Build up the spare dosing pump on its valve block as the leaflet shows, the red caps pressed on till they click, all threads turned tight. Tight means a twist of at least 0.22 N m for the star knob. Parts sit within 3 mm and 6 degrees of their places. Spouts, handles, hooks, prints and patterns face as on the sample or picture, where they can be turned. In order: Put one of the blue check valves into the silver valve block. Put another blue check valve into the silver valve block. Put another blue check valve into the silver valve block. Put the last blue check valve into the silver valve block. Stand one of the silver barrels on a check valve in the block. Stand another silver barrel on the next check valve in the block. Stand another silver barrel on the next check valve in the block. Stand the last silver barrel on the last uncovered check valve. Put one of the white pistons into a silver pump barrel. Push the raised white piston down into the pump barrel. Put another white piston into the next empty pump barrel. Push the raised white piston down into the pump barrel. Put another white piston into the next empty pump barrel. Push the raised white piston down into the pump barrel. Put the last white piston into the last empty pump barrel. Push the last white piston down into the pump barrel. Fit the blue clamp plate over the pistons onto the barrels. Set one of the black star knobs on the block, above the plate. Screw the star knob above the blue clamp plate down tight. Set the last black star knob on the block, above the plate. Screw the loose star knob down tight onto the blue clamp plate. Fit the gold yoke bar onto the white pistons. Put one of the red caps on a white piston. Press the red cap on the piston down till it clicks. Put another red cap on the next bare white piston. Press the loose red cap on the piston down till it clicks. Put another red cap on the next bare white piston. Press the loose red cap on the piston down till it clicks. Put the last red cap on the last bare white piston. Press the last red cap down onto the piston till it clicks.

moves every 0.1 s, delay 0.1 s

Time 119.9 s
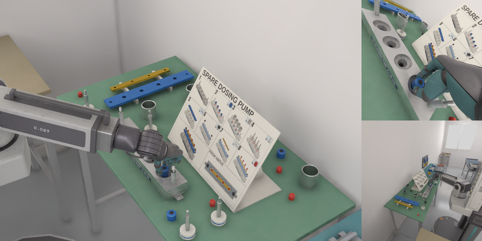C539 R488790550496600503547499588022t517526622i524562623m506563622r492529564l483531556e456735527

R502508501t501526491i498488497m500489496
R502508501t501527490
R502508501t501530488i498487496m499489495
Rt500528490i498489497
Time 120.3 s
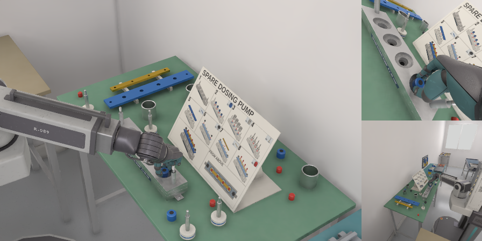C539 R488792550496600503547499588021t517525622i524561623m506562622r492529564l483531556e456737527

Rt500526491i498490497m500491496
Rt500525492
Rt499524492i498491498m500492497
Rt499518494i499493498m500494498
R502502501t500506498i500498499m500498499r500500499
R502500501t500499500i500501500m500501500r500500501l499500500
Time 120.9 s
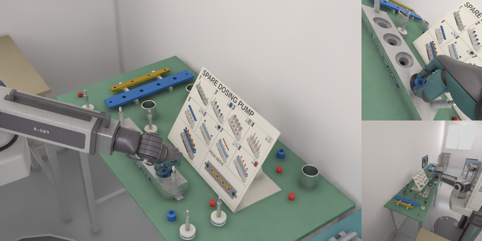C539 R488792550496600503547500588022t516524622i524561623m506562622r492529564l483531556e456737527

Rr499500500l499500500
R502499500i500501500m500502500r500500499l501500500
R502495500499500500500t500501500i500501500r500500499l501500500
R501491501497500500500t500499500i500503500m500505501
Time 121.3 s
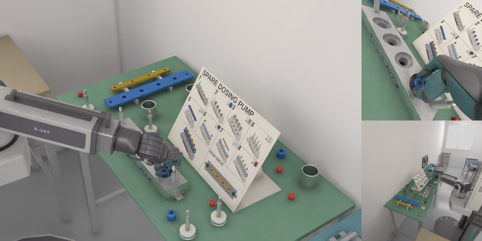C539 R488791550496600502547500588026t517522622i524563623m506562621r492529564l483531556e456736528

R500488500496500500500t499498499i500508500m500509501r500500503l500500502
R499488497496500500500t499499500i500508500l500500508
R497493493497500500500t499501500m500505501r499501509l500499509
R495498489497500500500t499502500l500501509
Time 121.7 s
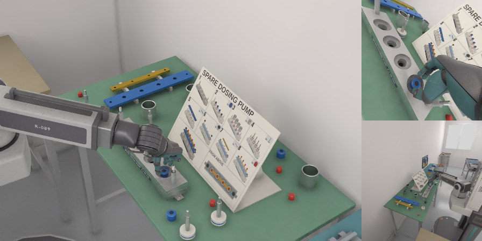C539 R487786548496600497547505588035t516521622i524571623m506571622r492529569l483531562e455731528

R494501488497500500500t499502500i500501500l500501504
R494502489497500500500r500501503l500501502
R496507493r500501503l500501502
R499512497r500501503
